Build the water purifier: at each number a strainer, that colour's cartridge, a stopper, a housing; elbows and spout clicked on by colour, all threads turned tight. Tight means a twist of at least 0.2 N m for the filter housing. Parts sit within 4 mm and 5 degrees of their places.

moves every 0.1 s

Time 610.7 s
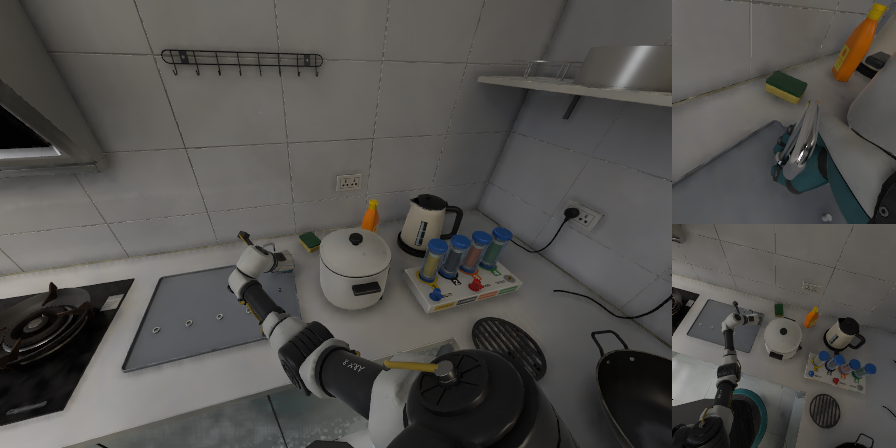C536 R451659401472591530573500569014t515531624i524559625m506562625r490541564l479539558e492615303 E455534

Rt501511497m500495498
Rr500500497l501500497
hold
R501497499r500500497l500500498
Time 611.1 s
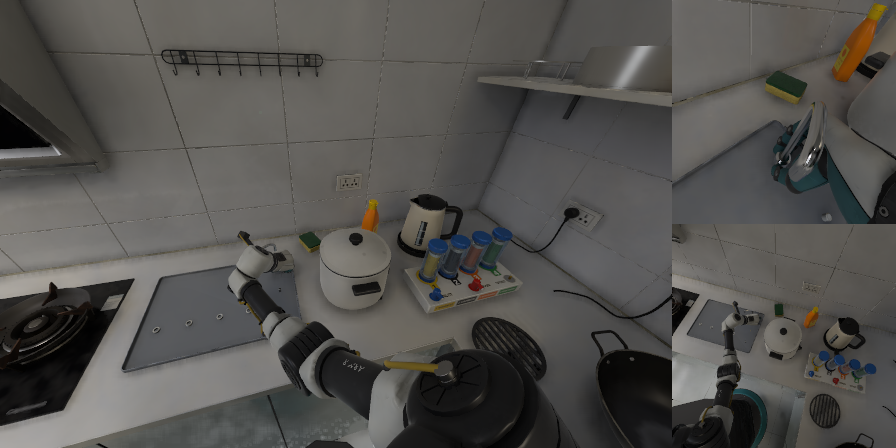C536 R451659401472591530573500569014t515531624i524559625m507563625r490540561l479539555e492615303 E455534

R501494499r500501497l500500498
R500491499
R500487499r500501497l500501498
R500482499
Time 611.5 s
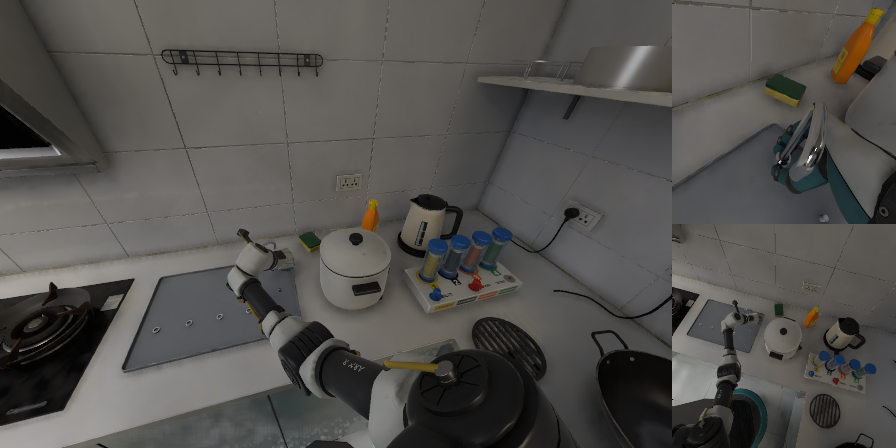C536 R451656401472591530573500569014t515531624i524558625m507563625r490541558l479540553e492615303 E455534

R500475499
R500467498r500501499l500501499
R500455498t502512497m499494498
R500446498l500501499
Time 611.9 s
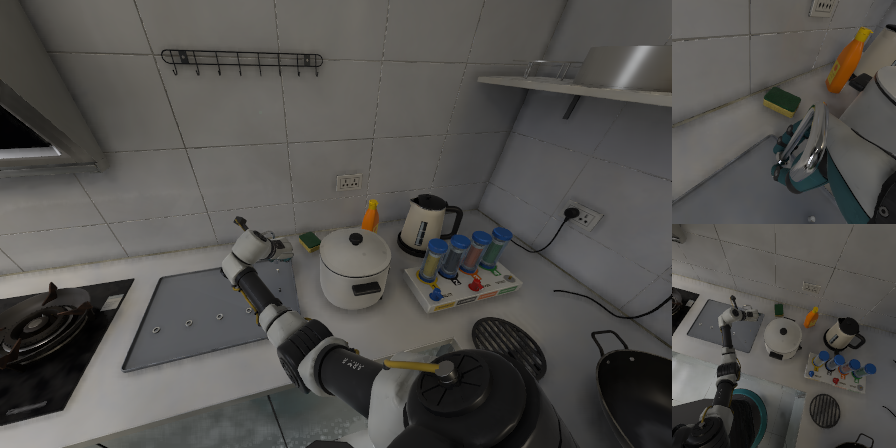C536 R452643401472591530573500569014t515531624i524558625m506562625r490542557l478541552e491615303 E455534

R500439499r499501499l500501499
R500439499
R500439499t502513496i498494498m500493497
R500439498t502514496i498493498m500492497
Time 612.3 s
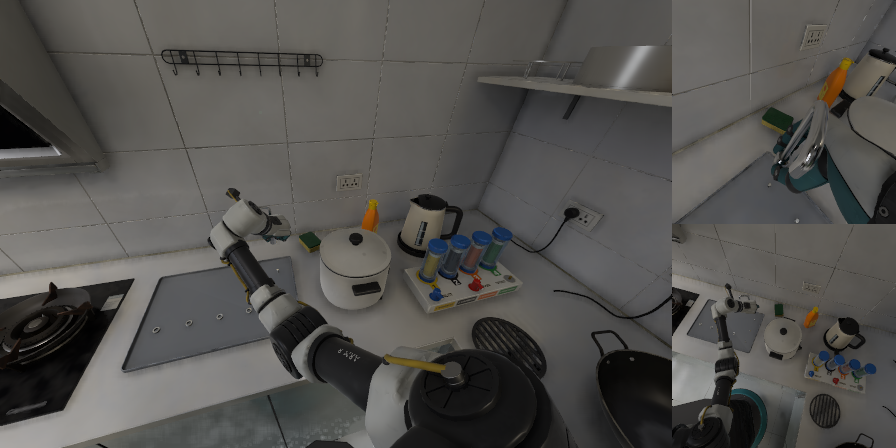C536 R451620401472591530573500569014t515532624i524559625m506562625r490543556l478542551e488609307 E455534

R500439498
R500440498
R500446499t501514496m500493497
R500455499
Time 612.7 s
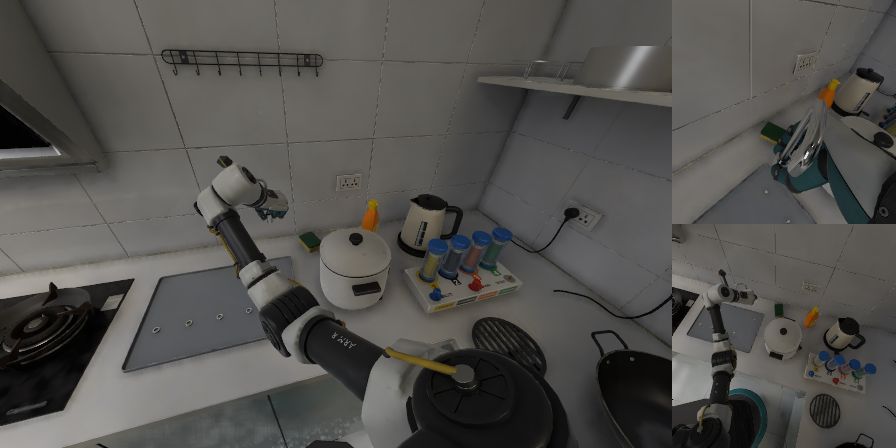C536 R452599401472591530573500569014t515532624i524558626m506562625r490543556l478542551e483600312 E455534

R500472499
hold
hold
hold
hold
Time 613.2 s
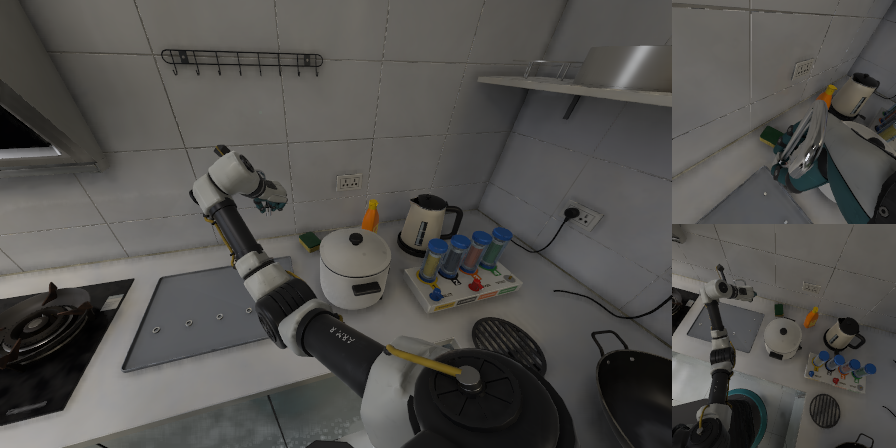C536 R451594401473592530573500569014t515532624i524558625m506562625r490543556l478542551e482596313 E455534

B501497493
B502491482
B503483468
R503499501 B504476456
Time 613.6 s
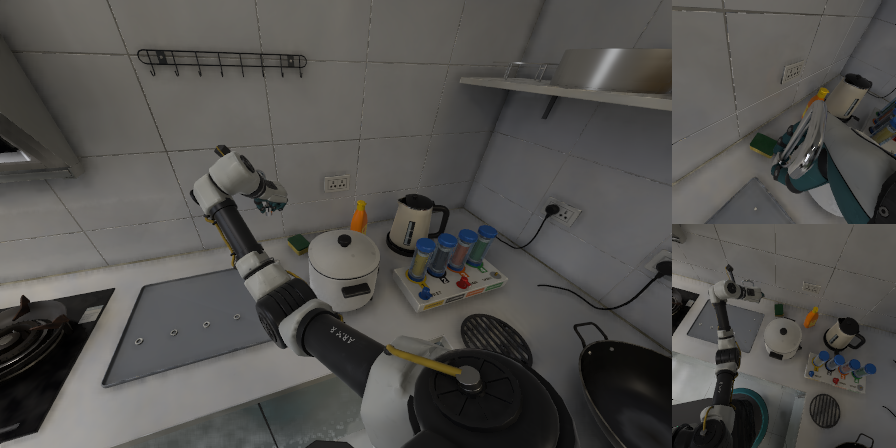C535 R452594402473591530573499568014t515532624i524558625m506562625r490543556l478542551e481596313 E455534

B505471445
R503499500 B505466436
R501498498500499501500 B505463429
B505460425
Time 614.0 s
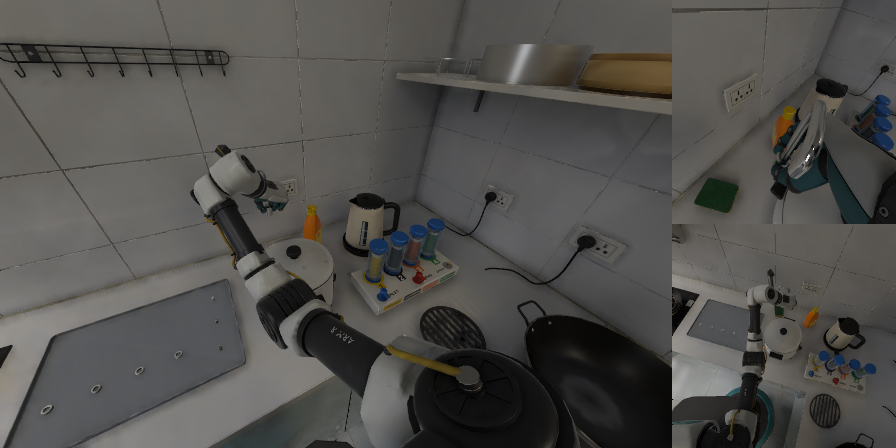C536 R452594401472591530572500569014t515532624i524558625m506562625r490543556l478542551e479596311 E455534

B505459422
R500498498 B505459422
B505461424
B505463429
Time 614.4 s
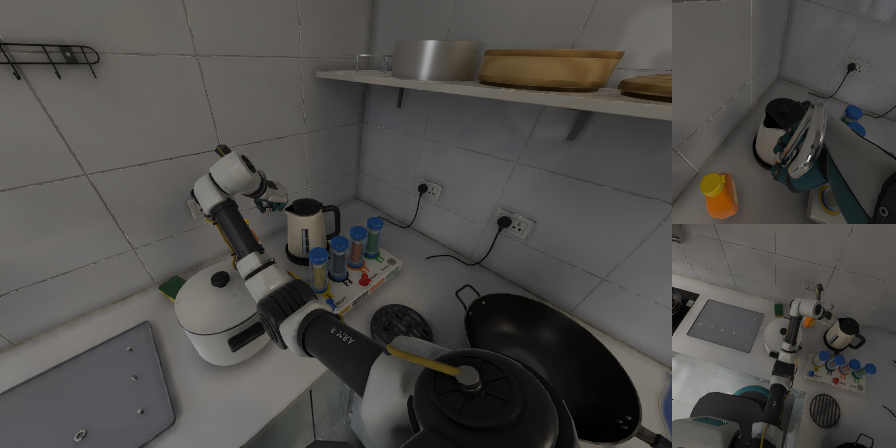C536 R452595401472591529572500569014t515532624i524558625m506562625r490543556l478542551e479596310 E455534

B505467436
B505472445
B504477455
B503483468
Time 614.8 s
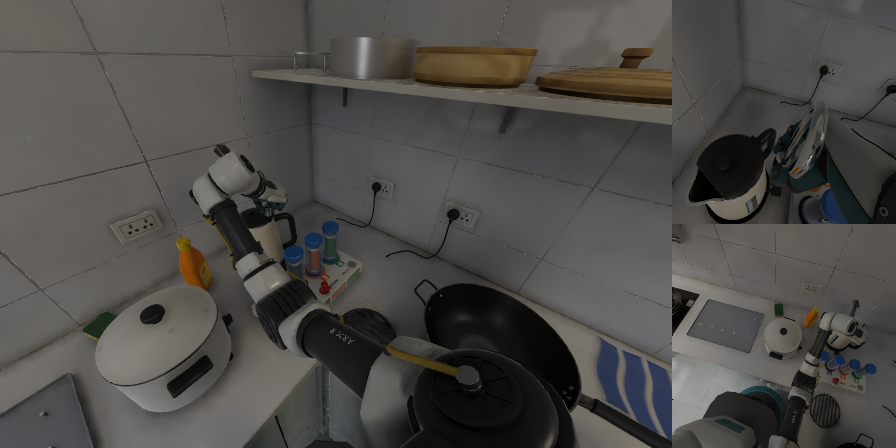C536 R451595401471591529572500569014t515532624i524558625m506562625r490543556l478542551e480596311 E455534

B502490481
hold
hold
R499498498500501499500
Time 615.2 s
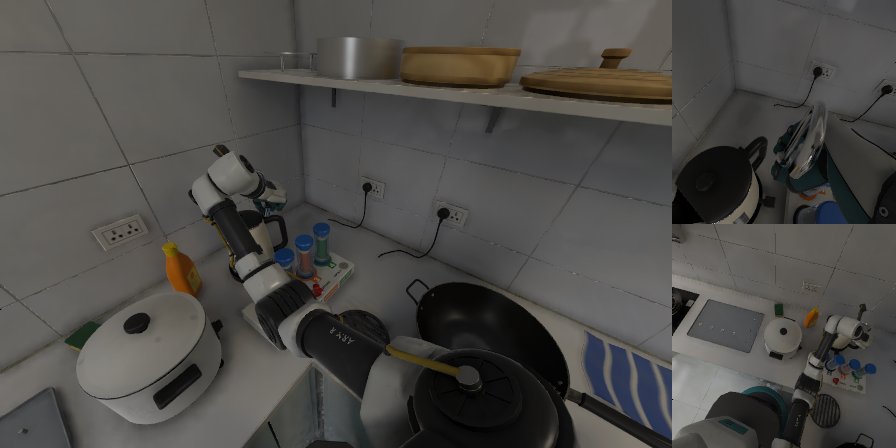C536 R451594401472591529572500569014t515532624i524558625m506562625r490543556l478542551e482596313 E455534

R501498499
hold
hold
hold
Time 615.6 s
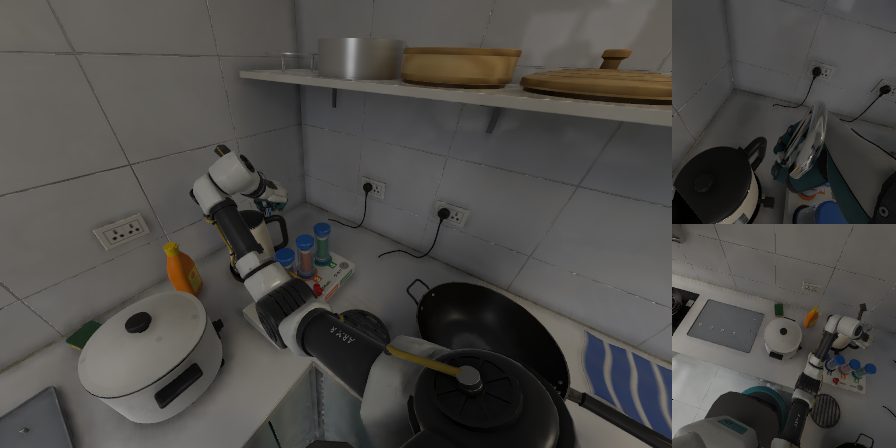C536 R452595401472592529573500569014t515532624i524558625m506562625r490543556l478542551e482596313 E455534

hold
hold
R508499499500494500500
R517501499500486500500
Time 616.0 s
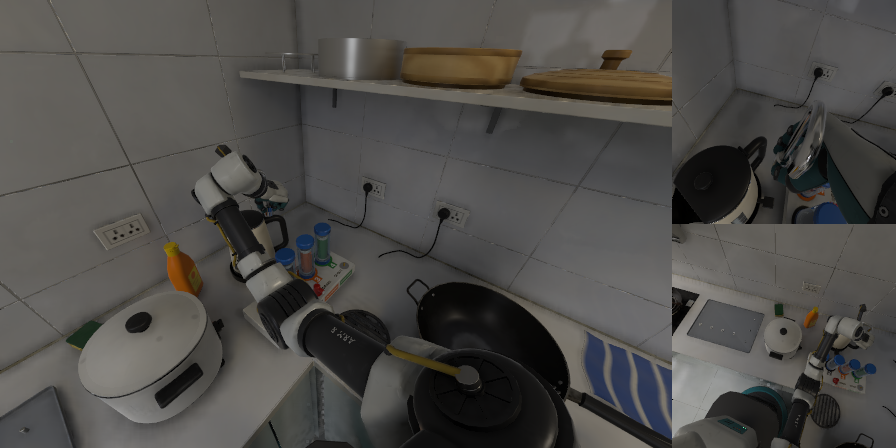C535 R453595401471592528570500572014t515532624i524558625m506562625r490543556l478542551e483597314 E455534

R529504500500478500500
R533504500500473500500
R536505500500471500500
R535504499500470500500
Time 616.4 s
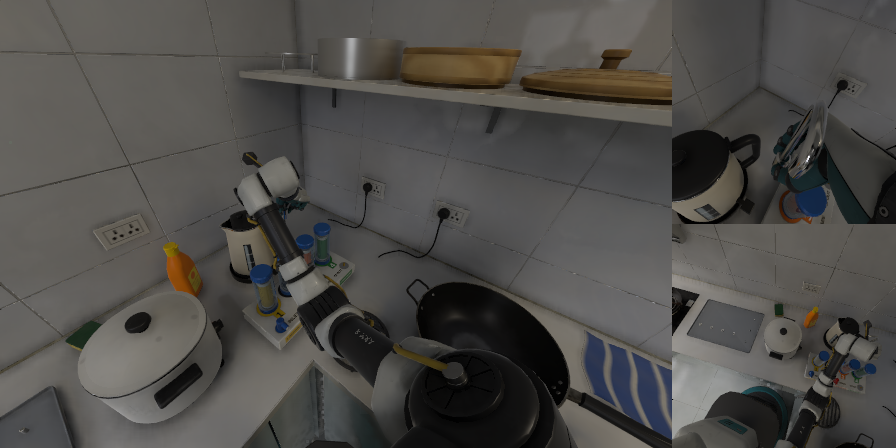C536 R465597401463592516541500591014t515532624i524558625m506562625r490543556l478542551e499606318 E455534

R534504499500471500500
R534504499500470500500
R534505499500470500500
R534505499500470500500
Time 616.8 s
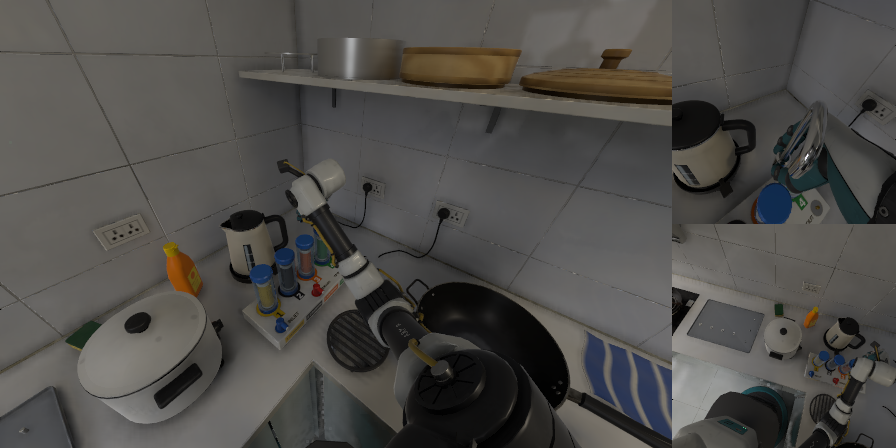C536 R478600401460592501503500600014t515532624i524558625m506562625r490543556l478542551e529608324 E455534

R534505500500470501500
R534505500499471501500
R534504500499471501500t500514496i499494498
R533504500499471501500
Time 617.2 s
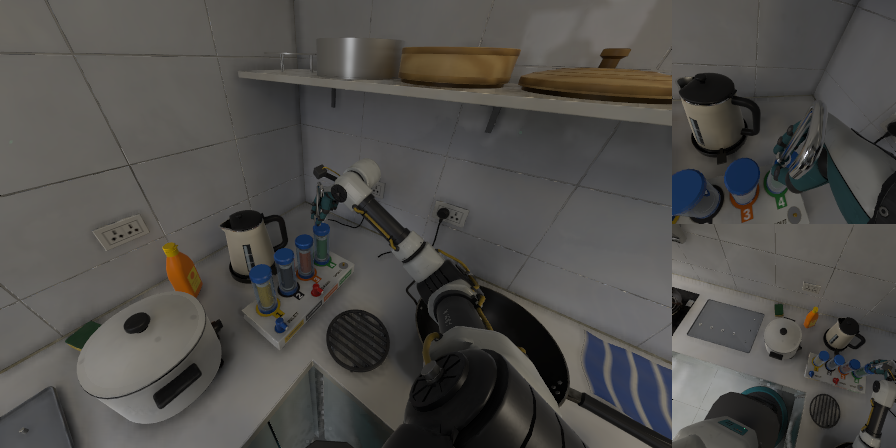C536 R491603401463592485464500593014t514532624i524558625m506562625r490543556l478542551e560595326 E455534

R533504501499471501500
R534505502500471501500
R532506502500471501500
R529509501500471500500
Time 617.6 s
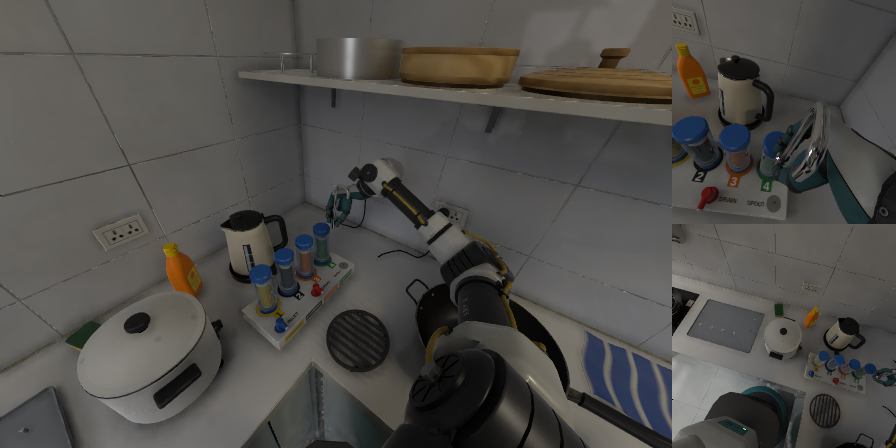C536 R504605401470591472432500573014t514532624i524558625m506562625r490543556l478542551e570583327 E455534

R524517499500475500500
R521527498500480500500
R515540498500488500500
R508550498
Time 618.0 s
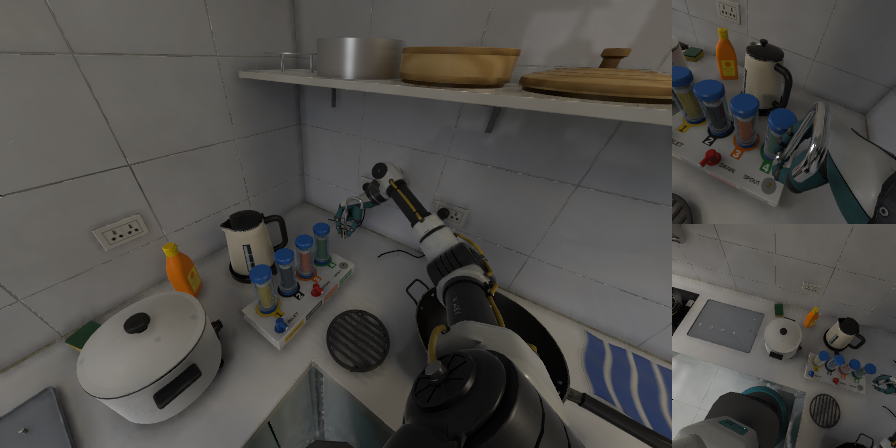C536 R511618401477591466417500555014t514532624i524558625m506562625r490543556l478542551e564585329 E455534

R503557498
R501556498
R500546498
R499535498t502514496
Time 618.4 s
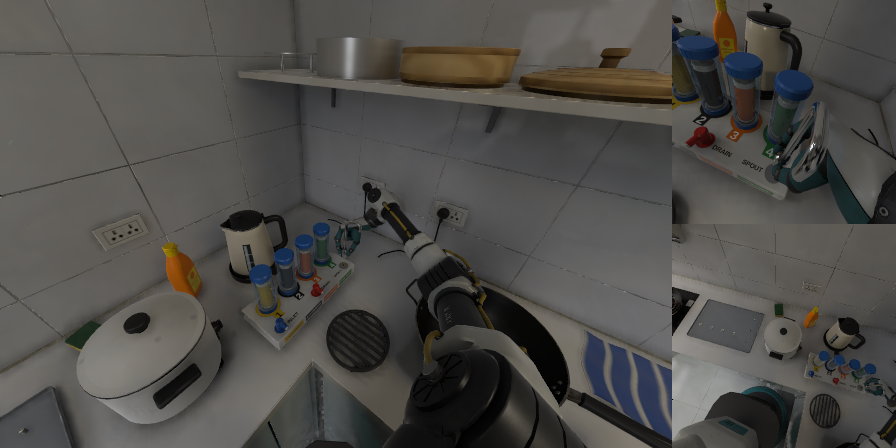C536 R512638401477591465417500555014t514532624i524558625m506562625r490543556l478542551e560593327 E455534

R500518498
hold
hold
R500497498
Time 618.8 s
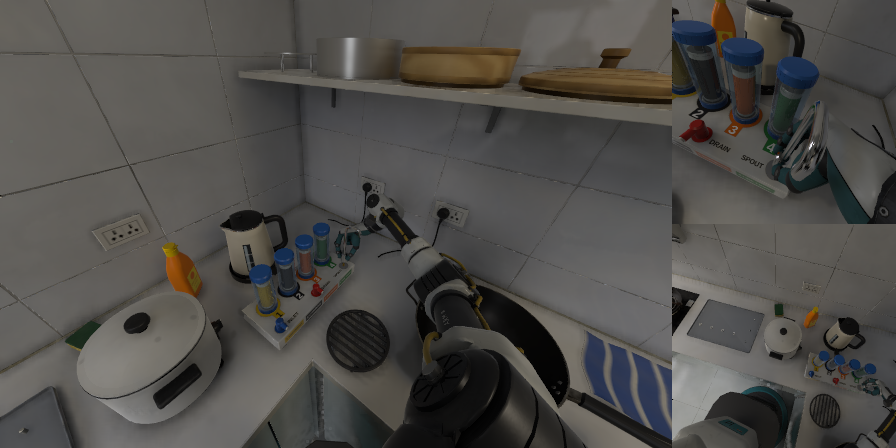C536 R512642401478591466417500555014t514532624i524558625m506562625r490543556l478542551e559595327 E455534

hold
R500498498502501500500
R500499496504504499500
R500500494505506498500
R500502494504505498500
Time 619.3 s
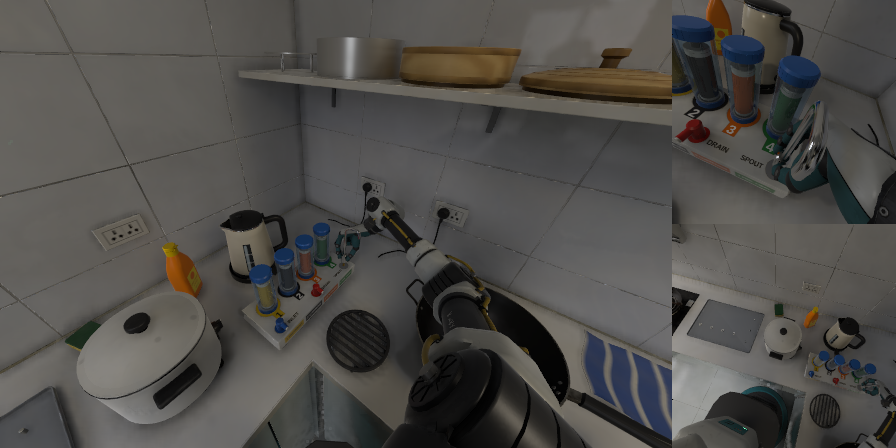C536 R512642400478593470419499559014t514532624i524558625m506562625r490543556l478542551e564595324 E455534

R499503495
R499504498501501500500
R499504499
R500505499
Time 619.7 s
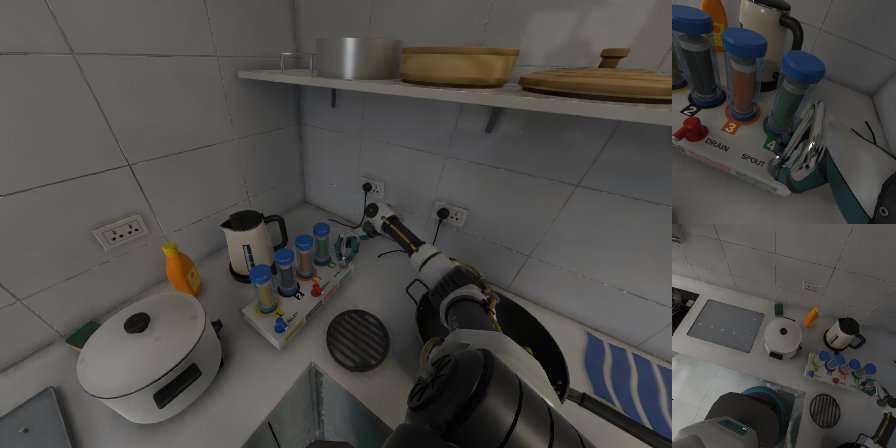C536 R512644400478594473420499561014t514532624i524558625m506562625r490543556l478542551e566596323 E455534

R500504498
R500502498
hold
hold
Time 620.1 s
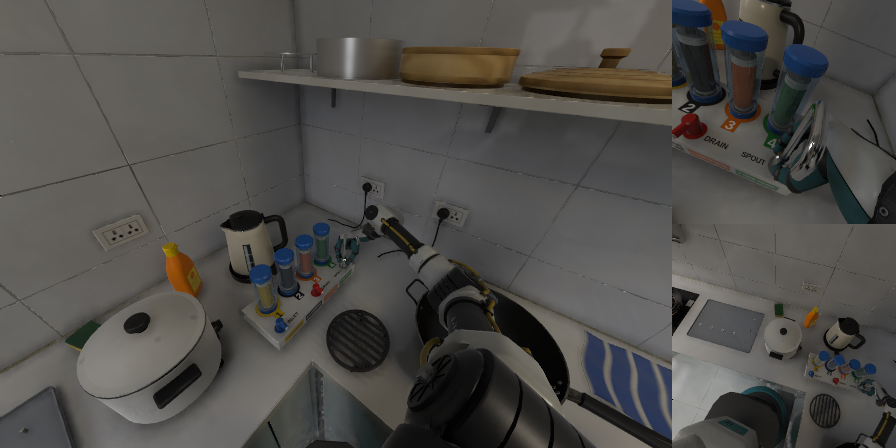C536 R512646400477594473420499561014t514532624i524558625m506562625r490543556l478542551e565596323 E455534

hold
R500499499
R500500499
Rt503514496m500492497
hold
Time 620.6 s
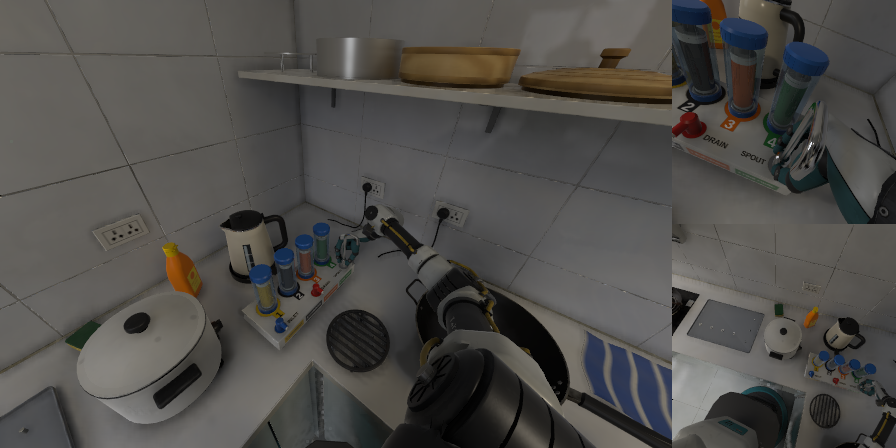C536 R512647400478594473420499561014t515532624i524558625m506562625r490543556l478542551e565597323 E455534

hold
Rt501511497i499495499m499494498
Rt500504499i500498499m500498499
Rt500499500i500501500m500501500
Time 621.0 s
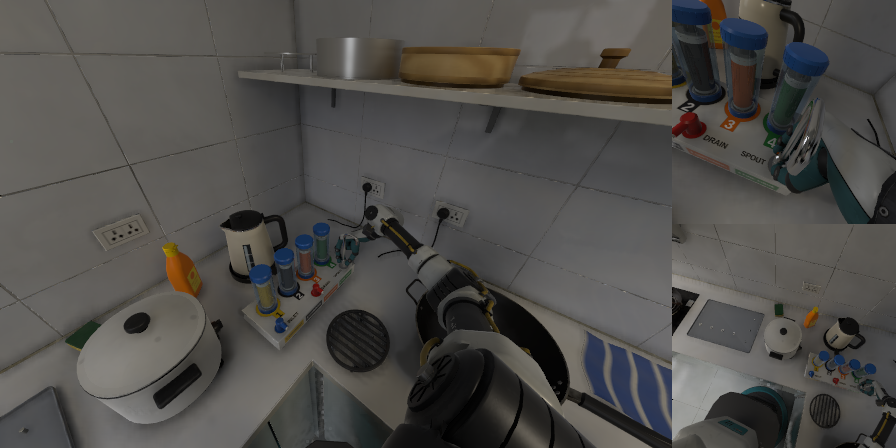C536 R512647400477594473420499561015t515531624i524559626m506563625r490543556l478542551e565597323 E455534

Rt500497500i500503500m500503500
Rt500495500i500505500m500505500
Rt500494500i500509500m500506500r500498504l501498504
Rt500497500i500507500m500503500r500499504l500499503
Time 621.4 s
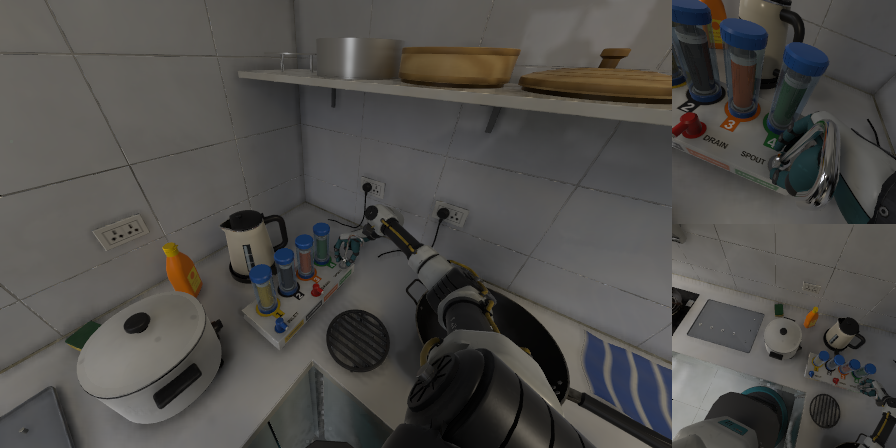C536 R512646400478594473420499561026t515526625i524566626m506568626r490542558l478541552e565597323 E455534

Rr500498507l501498506
hold
Rr500500504l500500503
R501497499r500500502l500500502
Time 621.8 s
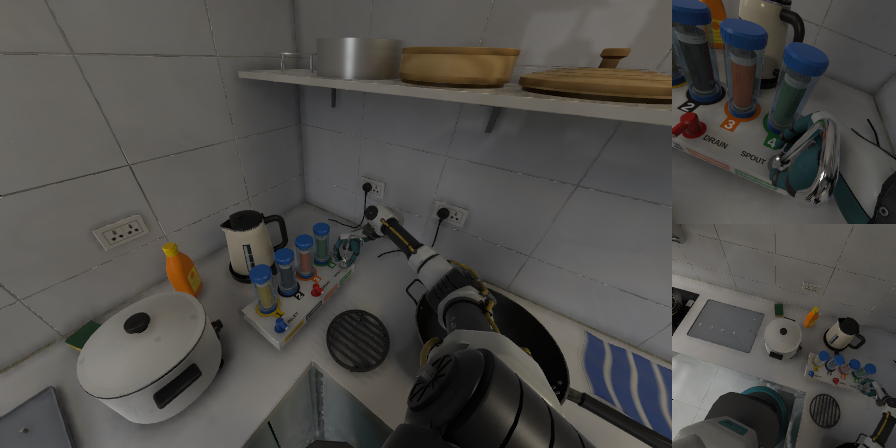C536 R512646400478594473420499561028t515525624i524568626m506568626r490541564l478540557e565597323 E455534

R505493505r500500502
R511487512
R513480515r500500502l501500501
R512477513
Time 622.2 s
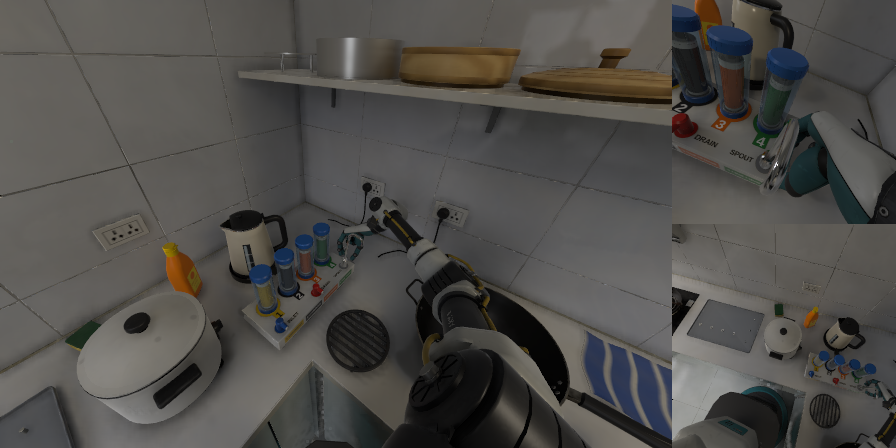C536 R515642404477593473420498561028t515525624i524568626m506568626r490540566l478539559e562595325 E455534

R507482507l501500501
hold
hold
hold
R500485498t500505500i499494500m500495500
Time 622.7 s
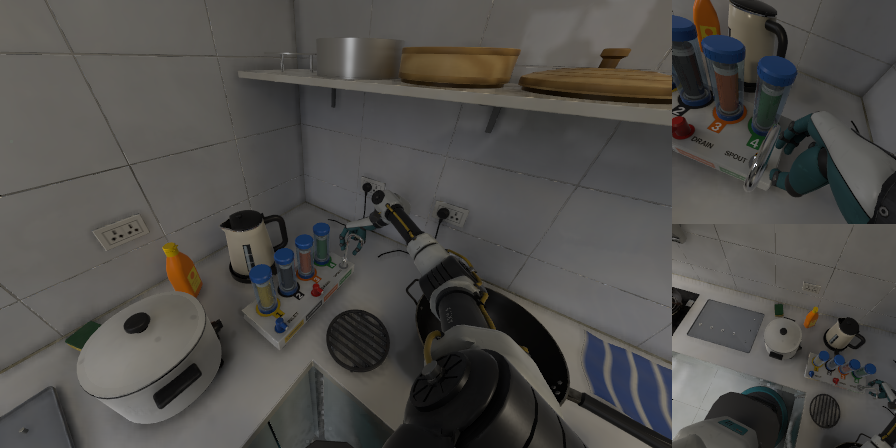C536 R517639406477594473420499561028t515525624i524568626m506568626r490541566l479539559e561593327 E455534

R500469498
R500451498t500505500i500493500m500494500
R500443498t500505500i500493500m500494500
R498438498t500504500i500494500m500494500
